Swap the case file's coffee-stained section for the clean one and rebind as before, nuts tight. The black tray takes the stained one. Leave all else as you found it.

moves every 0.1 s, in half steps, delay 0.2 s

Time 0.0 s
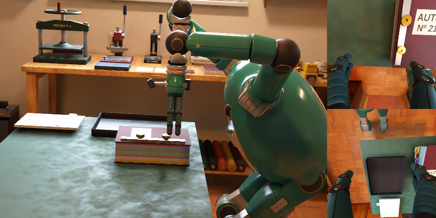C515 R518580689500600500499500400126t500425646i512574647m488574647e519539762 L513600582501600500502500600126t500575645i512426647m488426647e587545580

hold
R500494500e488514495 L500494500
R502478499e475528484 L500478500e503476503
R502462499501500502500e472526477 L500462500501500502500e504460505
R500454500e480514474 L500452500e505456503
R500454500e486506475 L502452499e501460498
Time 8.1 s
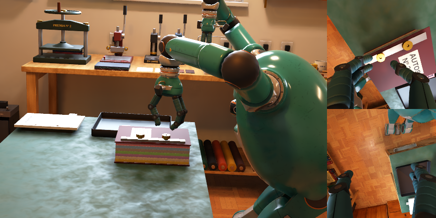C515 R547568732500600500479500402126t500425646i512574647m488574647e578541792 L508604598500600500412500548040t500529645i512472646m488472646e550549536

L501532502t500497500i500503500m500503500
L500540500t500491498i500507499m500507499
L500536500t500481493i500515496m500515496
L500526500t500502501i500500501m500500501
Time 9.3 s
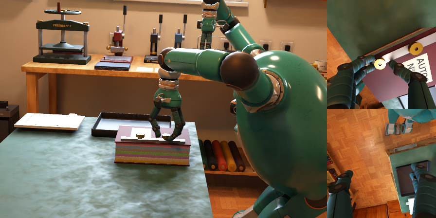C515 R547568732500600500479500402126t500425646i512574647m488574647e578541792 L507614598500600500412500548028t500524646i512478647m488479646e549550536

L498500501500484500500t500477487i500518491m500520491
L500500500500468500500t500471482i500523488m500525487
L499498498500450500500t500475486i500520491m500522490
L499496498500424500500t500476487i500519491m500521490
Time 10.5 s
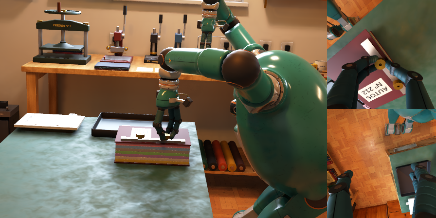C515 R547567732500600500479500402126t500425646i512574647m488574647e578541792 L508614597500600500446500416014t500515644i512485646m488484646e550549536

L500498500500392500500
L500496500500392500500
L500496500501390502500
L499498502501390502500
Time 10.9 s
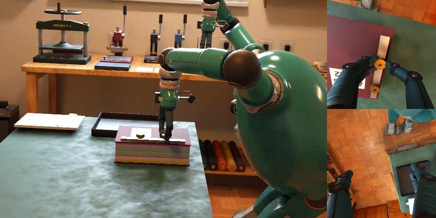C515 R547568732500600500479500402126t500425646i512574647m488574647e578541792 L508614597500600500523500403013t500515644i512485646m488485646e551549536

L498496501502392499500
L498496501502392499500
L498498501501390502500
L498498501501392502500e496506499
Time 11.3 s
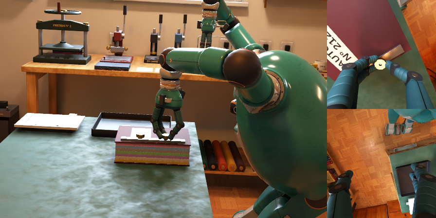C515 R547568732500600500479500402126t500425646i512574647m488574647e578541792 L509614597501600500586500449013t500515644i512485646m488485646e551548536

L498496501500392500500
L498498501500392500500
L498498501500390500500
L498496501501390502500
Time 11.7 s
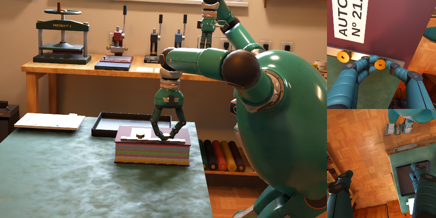C515 R547568732500600500479500402126t500425646i512574647m488574647e578541792 L509614598500600500597500526013t500515644i512486645m488485646e550549536

L498498499501392502500
L498498499502392499500
L498498499502392499500
L498498499500390500500
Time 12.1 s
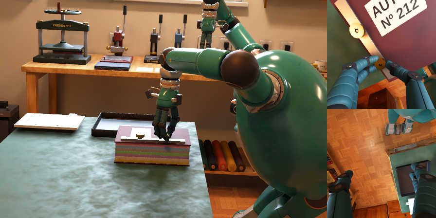C515 R547568732500600500479500402126t500425646i512574647m488574647e578541792 L508614598500600500548500588013t500515644i512486645m488485646e550549536

L498498499500398500500
L499498498500436500500
L499498498500476500500
hold
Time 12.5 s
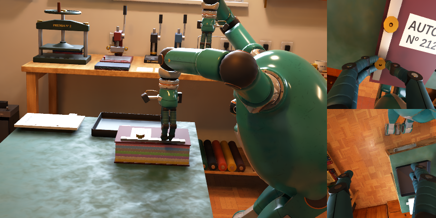C515 R547568732500600500479500402126t500425646i512574647m488574647e578541792 L508613598500600500476500597013t500515644i512486645m488485646e549549536

hold
L500498500500504500500t500478488i500518492m500520491
L500498500500506500500t500492497i500506498m500507498
L500498500501510502500t500501500i500499500m500499500
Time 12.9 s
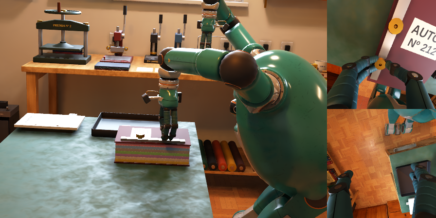C515 R547568732500600500479500402126t500425646i512574647m488574647e578541792 L508613598500600500471500596013t500515644i512486645m488485646e549549536

L500498500501516502500t500502500i500498500m500498500
L500498500500532500500t500502500i500497500m500497500
L502498499499550498500t500503500i500496500m500496500
L502498499500576500500t500505500i500494500m500495500
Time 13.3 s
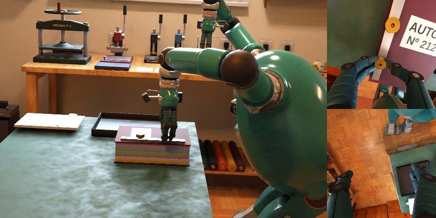C515 R547568732500600500479500402126t500425646i512574647m488574647e578541792 L508613598500600500481500598018t500518644i512483646m488482646e549549536

L502498499500596500500t500506501m500495500
L502498499498606501500t500504501m500497500
L502500499498608499500
L502500499499608498500
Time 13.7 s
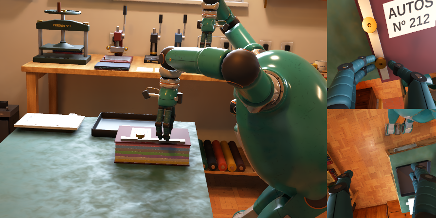C515 R547568732500600500479500402126t500425646i512574647m488574647e578541792 L508613598500600500539500592029t500524645i512478646m488477646e550548536

L499500498500608500500
L499500498500608500500
L501500498498608501500
L501500498498608501500
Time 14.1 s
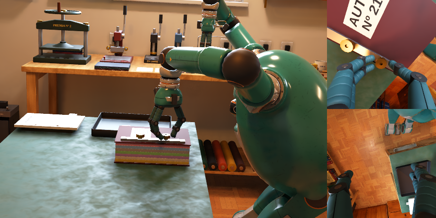C515 R547568732500600500479500402126t500425646i512574647m488574647e578541792 L508613597500600500593500536031t500525645i512477646m488476646e551548536

L499500498498608499500
L499500498499608498500
L498500499500608500500e499506498
L499500498500608500500
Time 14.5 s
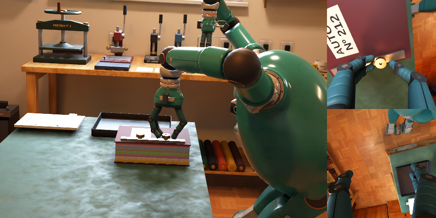C515 R547568732500600500479500402126t500425646i512574647m488574647e578541792 L508613597500600500591500458031t500525645i512477646m488476646e551548536

L500500500498608501500
L498500501498608499500
L498500501498608499500
L498500499500608500500
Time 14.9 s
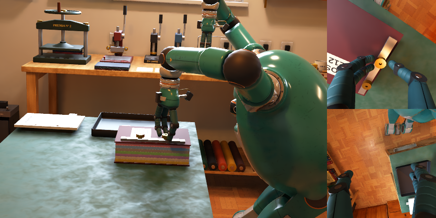C515 R547568732500600500479500402126t500425646i512574647m488574647e578541792 L508613597500600500533500406031t500525645i512477646m488476646e551549535

L498500501500608500500
L498500501498608501500
L498500501498608501500
L500500500499608498500
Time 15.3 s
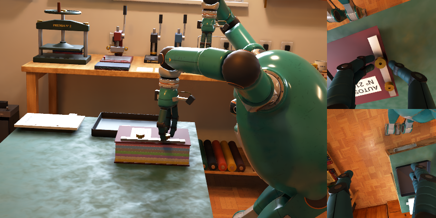C515 R547568732500600500479500402126t500425646i512574647m488574647e578541792 L508613597500600500455500411031t500525645i512477646m488476646e551549536

L501500502499608498500
L499500502500608500500
L499500502498608501500
L501500502498606501500
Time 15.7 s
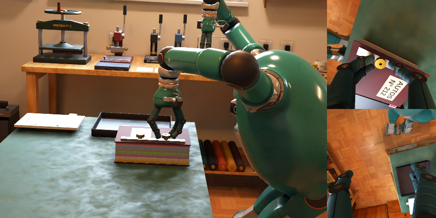C515 R547568732500600500479500402126t500425646i512574647m488574647e578541792 L507613597501600500405501470031t500525645i512477646m488476646e550549536

L501500502500608500500
L501500502500608500500
L501500502500600500500
L500500500500564500500
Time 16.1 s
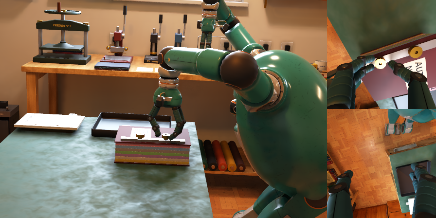C515 R547568732500600500479500402126t500425646i512574647m488574647e578541792 L507613598500600500412500547031t500525645i512477646m488476646e549550536

L500500500500524500500
hold
hold
L500502500500498500500t500495500i500504500m500505500
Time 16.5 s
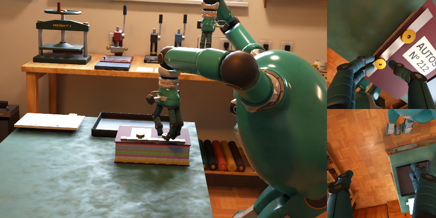C515 R547568732500600500479500402126t500425646i512574647m488574647e578541792 L507613598500600500436500577031t500525645i512477646m488476646e549550536

L500504500500494500500
L500502500500482500500t500495500
L500500500500464500500t500495500i500504500m500505500
L499500498500434500500m500505500
L499500498500406500500i500504501m500499500
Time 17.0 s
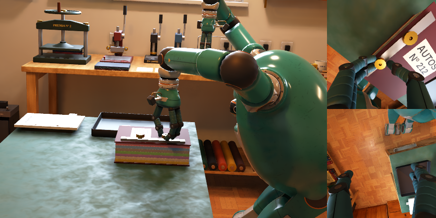C515 R547568732500600500479500402126t500425646i512574647m488574647e578541792 L507613598500600500429500570022t500519645i512480646m488480647e549550536

L499500498500392500500t500495498i500503499m500504498
L499500498500390500500t500484493i500510496m500512495
L499500498502390501500t500482492i500511495m500514495
L499498498502390501500t500484493i500511496e504502499
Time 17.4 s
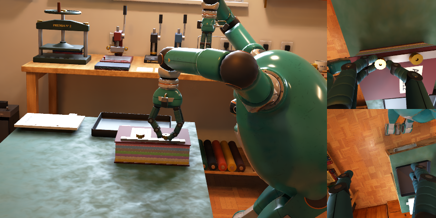C515 R547568732500600500479500402126t500425646i512574647m488574647e578541792 L507613597500600500400500509017t500517645i512483646m488482646e549550536

L502498499500388500500m500512496
L502498499500390500500t500486494
L502498499501390502500t500485493
L502498499502390501500t500487495i500510497m500511497
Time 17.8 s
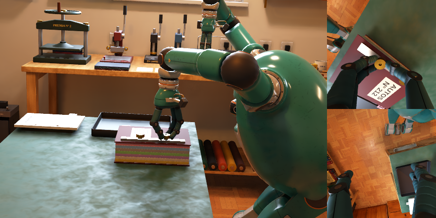C515 R547568732500600500479500402126t500425646i512574647m488574647e578541792 L508613597500600500425500433015t500515645i512484646m488483646e550550535

L500500500502388499500m500510497
L501500502502388499500i500509497
L501500502500390500500i500510496
L500500500500390500500t500485493i500510496m500511496
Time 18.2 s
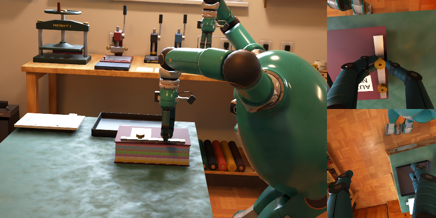C515 R547567732500600500479500402126t500425646i512574647m488574647e578541792 L508613597500600500498500400015t500516645i512484646m488484646e551549536

L500500500501390502500t500484493i500511496
L501500502501390502500m500512496
L499500502501390502500
L498500501502390499500t500487495i500509497m500510497
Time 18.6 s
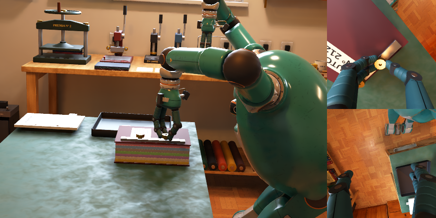C515 R547568732500600500479500402126t500425646i512574647m488574647e578541792 L509613597500600500571500430015t500516645i512484646m488484646e551548536

L498500501502388499500t500489495i500507497m500508497
L498500501501388502500t500487495i500508497m500509497
L498500501501390502500t500486494i500510497m500510497
L498500501500390500500t500484493i500510496m500511496e494506500
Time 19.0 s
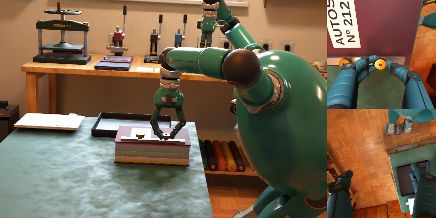C515 R547568732500600500479500402126t500425646i512574647m488574647e578541792 L509613598500600500600500504015t500516645i512484646m488484646e551548536

L498500501502390499500
L498500501502390501500
L498500499501388502500t500490496i500506498m500507498
L498500499500388500500t500488495i500507497m500508497
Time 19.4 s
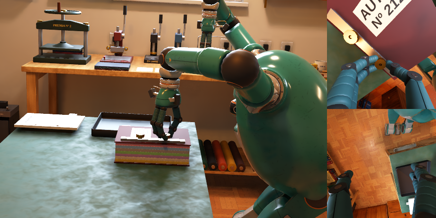C515 R547568732500600500479500402126t500425646i512574647m488574647e578541792 L508613598500600500566500575015t500516645i512484646m488484646e550549536

L498500499500390500500m500507498
L498500499500398500500t500486494i500509497m500509497e497506497
L499500498500434500500t500488495i500508497m500508497
Lt500486494i500509497m500510497
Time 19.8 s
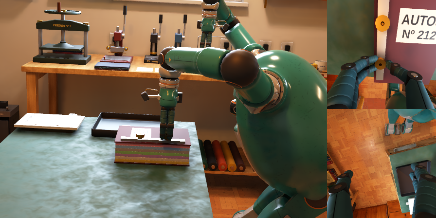C515 R547568732500600500479500402126t500425646i512574647m488574647e578541792 L508613598500600500491500600015t500516645i512484646m488484646e550549536

L500500500500496500500t500487495i500508497m500508497
Lt500485494i500509497m500510497
Lt500487495i500508497m500508497
Lt500491497i500505498m500506498
L499500498500502500500t500497499i500502499m500502499
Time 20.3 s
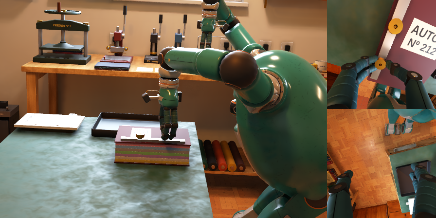C515 R547568732500600500479500402126t500425646i512574647m488574647e578541792 L508613598500600500471500596015t500516645i512484646m488484646e549550536

L499500498500506500500t500501500i500499500m500499500
L502500499500518500500t500502500i500498500m500498500
L502500499500536500500t500503500i500497500m500497500
L502498499500566500500t500504500i500496500m500496500
L502498499500594500500t500506500i500495500m500495500
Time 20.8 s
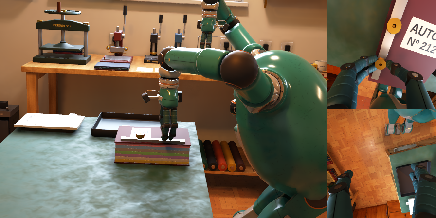C515 R547568732500600500479500402126t500425646i512574647m488574647e578541792 L508613598500600500477500597019t500518645i512483646m488482646e549549536

L502498499498608501500t500504500
L502500499498610501500i500498501
L500500500499610498500i500499501
L500500500499610498500
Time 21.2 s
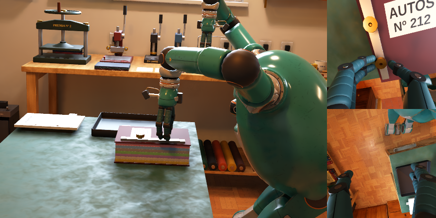C515 R547568732500600500479500402126t500425646i512574647m488574647e578541792 L508613598500600500538500592029t500524645i512478646m488478646e550549536

L502500499500610500500
L501500498498610501500
L501500498498610501500
L499500498499612498500
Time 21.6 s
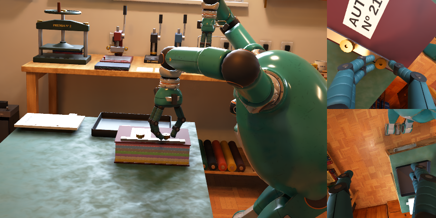C515 R547568732500600500479500402126t500425646i512574647m488574647e578541792 L508613598500600500593500536030t500524645i512477647m488477646e551548536

L499500498499612498500
L499500498498610501500
L499500498498610501500
L498500499500610500500
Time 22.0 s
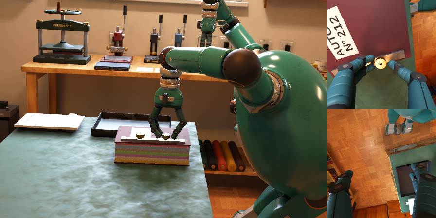C515 R547568732500600500479500402126t500425646i512574647m488574647e578541792 L508613597500600500590500456030t500524645i512477647m488477646e551548536

L498500499499610498500
L498500501498610501500e493510498
L498500501498610501500
L498500501498612501500
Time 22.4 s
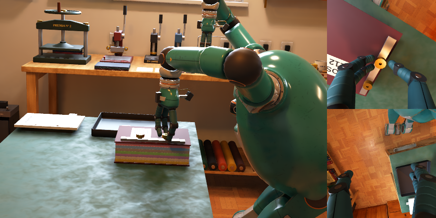C515 R547568732500600500479500402126t500425646i512574647m488574647e578541792 L508613597500600500530500405030t500524645i512477647m488477646e551548536

L498500501499612498500
L498500501499610498500
L498500501498610499500
L499500502498610501500
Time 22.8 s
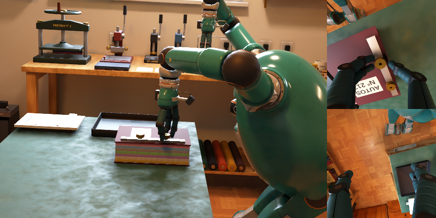C515 R547568732500600500479500402126t500425646i512574647m488574647e578541792 L508613597500600500450500413030t500524645i512477647m488477646e550549535

L501500502500610500500
L501500502500610500500
L501500502498610501500
L501500502498610501500
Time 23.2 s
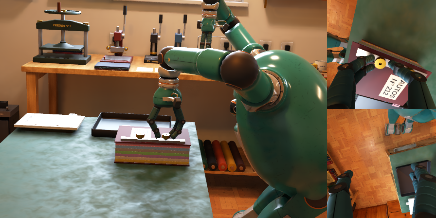C515 R547568732500600500479500402126t500425646i512574647m488574647e578541792 L507613597500600500403500476030t500524645i512477647m488477646e550550536

L501500502499610498500
L501500502499604498500
L500500500500566500500
hold
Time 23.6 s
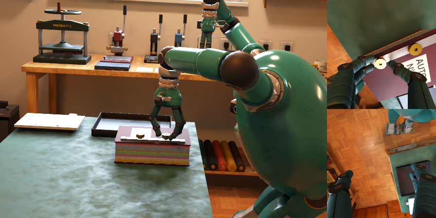C515 R547568732500600500479500402126t500425646i512574647m488574647e578541792 L508613598500600500416500554030t500524645i512477647m488477646e549550536

L500500500500504500500
hold
hold
L500502500500498500500t500496500i500505500m500504500
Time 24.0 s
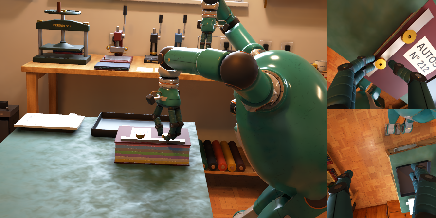C515 R547568732500600500479500402126t500425646i512574647m488574647e578541792 L508613598500600500436500577030t500524645i512477647m488477646e549550536

L501502502501494502500t500495500m500505500
L501502502501480502500t500495500i500506500
L500500500500464500500t500495500i500505500m500505500
L499500498500434500500t500499500i500501500m500501500
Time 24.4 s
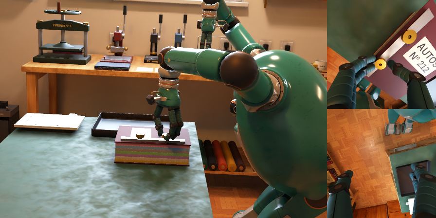C515 R547568732500600500479500402126t500425646i512574647m488574647e578541792 L508613598500600500434500575025t500521645i512480647m488479646e549550536

L499500498500406500500t500492497i500506497m500506498
L499500498502392499500t500483492i500513494m500513495
L500500500502390499500t500478489i500517492m500517493
L500500500501390502500t500482492i500514495m500513495
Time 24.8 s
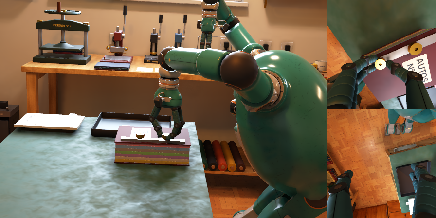C515 R547568732500600500479500402126t500425646i512574647m488574647e578541792 L507613597500600500407500538018t500518645i512483647m488482646e549550536

L500498500501390502500t500484494m500512496
L502498499502390501500t500481492i500515495m500514495e504502499
L502498499502388499500t500479490i500517493m500516494
L500500500502388499500
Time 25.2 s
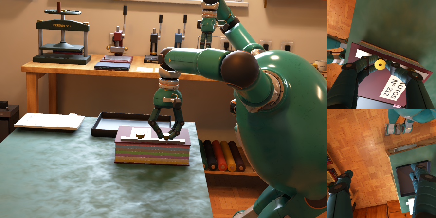C515 R547567731500600500479500402126t500425646i512574647m488574647e578541792 L507613597500600499409499459015t500516644i512485646m488484646e550549536

L500500500502390499500t500480490i500516494m500515494
L500498500501390502500t500483492i500513495m500512495
L501500502501390502500t500482492i500514495m500513495
L501500502500390500500
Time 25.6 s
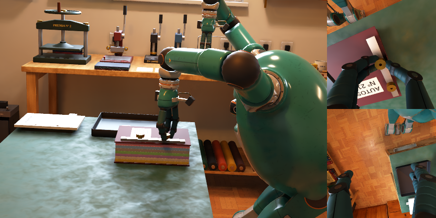C515 R547567732500600500479500402126t500425646i512574647m488574647e578541792 L508613597500600500468500405014t500516644i512485646m488484646e550549535

L501500502502390499500
L501500502502390501500t500483492m500512495
L501500502501388502500
L501500502500390500500
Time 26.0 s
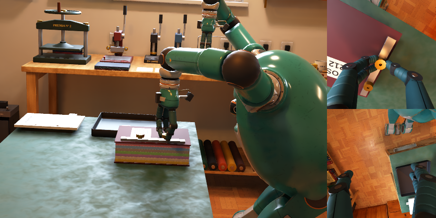C515 R547567732500600500479500402126t500425646i512574647m488574647e578541792 L508613597500600500547500412014t500516645i512485646m488484646e550549536

L499500502502390499500t500489495i500509497m500508497
L498500501502390501500t500489496
L498500501501390502500t500488495
L499500502500388500500t500484493i500511495m500511496
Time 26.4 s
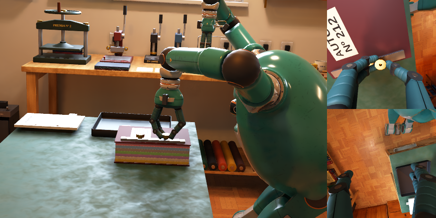C515 R547568732500600500479500402126t500425646i512574647m488574647e578541792 L508613597500600500596500474015t500516645i512485646m488484646e550549536

L498500501502388499500t500486494i500510496m500510497
L498500501502390501500m500509497
L498500501501390502500t500487495i500509497e496506499
L498500501500390500500t500485494i500511496m500510496
